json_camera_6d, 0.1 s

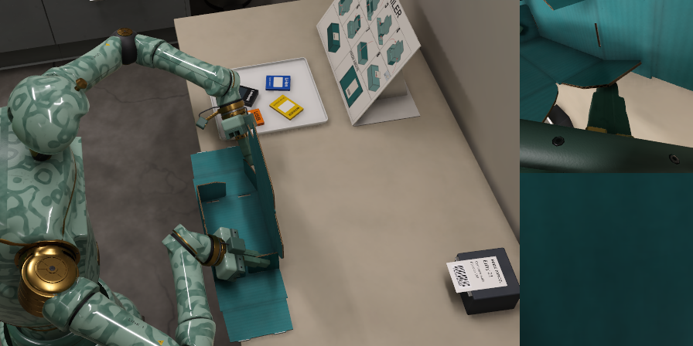R 8 201 1668, 82 22 52, -17 -78 60, 2. L -23 -30 1842, 34 93 11, 21 -19 96, 0. Base. Camera 1483, -2 -62 -79
{"right": {"position": [0.008, 0.201, 1.668], "rotation": [-0.540, 0.587, 0.603, -0.172, -0.778, 0.604], "gripper": 0.002}, "left": {"position": [-0.023, -0.030, 1.842], "rotation": [-0.916, 0.303, 0.264, 0.214, -0.190, 0.958], "gripper": 0.000}, "base": [0.000, 0.000, 0.000]}

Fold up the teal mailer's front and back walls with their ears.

{"right": {"position": [0.009, 0.207, 1.676], "rotation": [-0.537, 0.584, 0.609, -0.168, -0.781, 0.601], "gripper": 0.000}, "left": {"position": [-0.051, -0.015, 1.831], "rotation": [-0.879, 0.428, 0.210, 0.125, -0.217, 0.968], "gripper": 0.000}, "base": [0.000, 0.000, 0.000]}
